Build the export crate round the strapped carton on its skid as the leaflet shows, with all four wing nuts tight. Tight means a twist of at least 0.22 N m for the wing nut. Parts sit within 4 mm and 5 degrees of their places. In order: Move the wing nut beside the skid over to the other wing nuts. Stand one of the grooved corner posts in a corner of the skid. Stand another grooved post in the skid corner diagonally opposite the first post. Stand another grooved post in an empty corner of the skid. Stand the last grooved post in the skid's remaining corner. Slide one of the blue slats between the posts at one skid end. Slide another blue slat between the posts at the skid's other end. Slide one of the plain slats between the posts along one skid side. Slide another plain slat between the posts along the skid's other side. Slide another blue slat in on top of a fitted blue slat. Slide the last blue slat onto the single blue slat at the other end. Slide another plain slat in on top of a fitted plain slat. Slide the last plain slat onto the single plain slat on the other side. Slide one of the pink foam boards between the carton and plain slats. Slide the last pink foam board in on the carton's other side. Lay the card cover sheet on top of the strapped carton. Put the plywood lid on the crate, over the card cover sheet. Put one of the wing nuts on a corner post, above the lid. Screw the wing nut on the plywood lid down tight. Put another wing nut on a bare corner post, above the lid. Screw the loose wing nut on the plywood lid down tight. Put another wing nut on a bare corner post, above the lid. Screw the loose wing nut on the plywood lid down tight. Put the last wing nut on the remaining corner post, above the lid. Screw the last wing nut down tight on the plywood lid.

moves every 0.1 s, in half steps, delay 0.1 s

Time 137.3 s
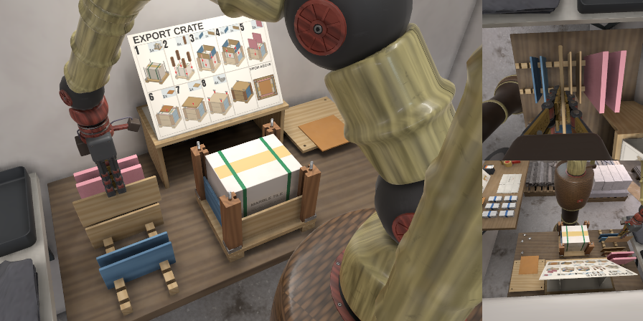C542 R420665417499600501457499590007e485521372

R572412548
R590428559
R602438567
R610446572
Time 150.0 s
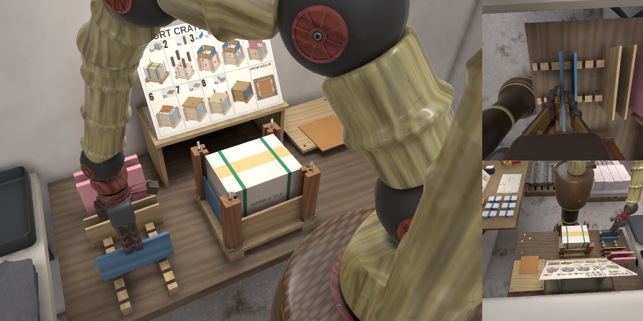C542 R430691391499600501459499591007e479528365

R537380528498532499500
R553384542498546499500
R568394553498558499500
R581402564498570499500
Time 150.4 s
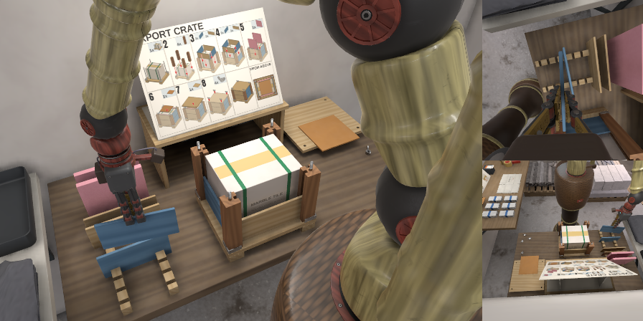C542 R438668398499600501482499598007e492511364

R588408569498580499500
R593410573501584498500
R593412573501584498500
R593414573499582497500
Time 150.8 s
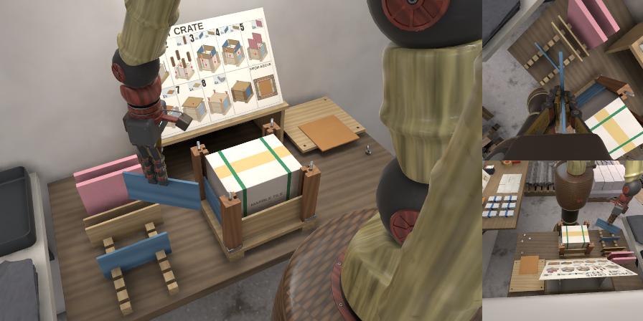C542 R454650412499600501535499594007e508499365

R590422569499582497500
R581442564499574497500
R572470555501564496500
R555502542501548496500
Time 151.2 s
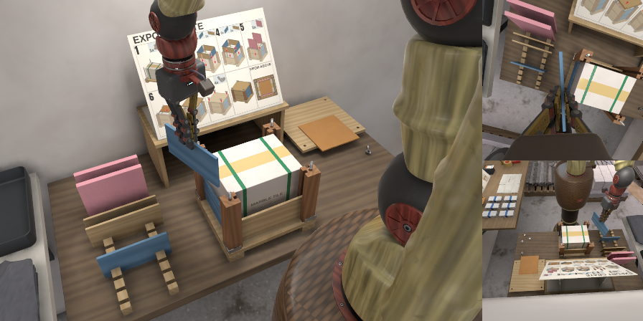C542 R471637425499600500578500563007e519494366

R540524531501536498500
R524542517501522498500
R514548509501512498500
R506542500
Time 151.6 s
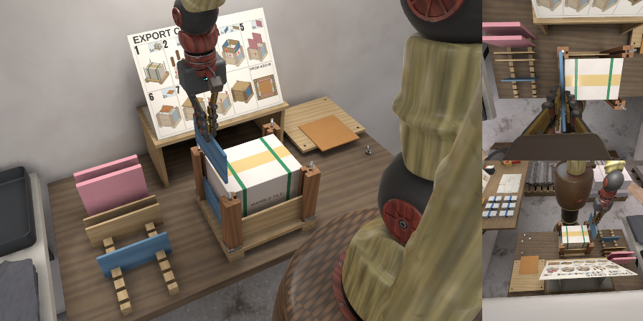C542 R478641431500600500589499545007e520496370

R503528499
R501512498
hold
R503496499
